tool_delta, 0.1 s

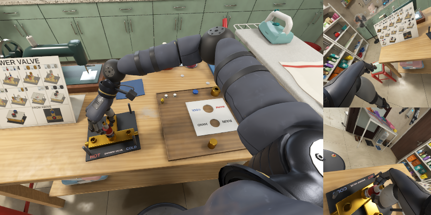R -209 486 309, 0 100 0, -68 0 -73, 22, tips 15 28 124, 24 66 125, 5 65 125, -10 42 56, -22 41 51. L -524 280 -102, 0 100 0, 65 0 -76, 96, tips 15 12 123, 21 -106 124, 4 -106 125, -13 -107 122, -28 -104 102. Base. Head -30 50. Camera 593, 0 77 64, 100 0 0

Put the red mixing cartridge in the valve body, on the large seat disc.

R500500504500500500485t501516495i499492498m501492497r500500500l500500500 L500500500t500500500 B500500500
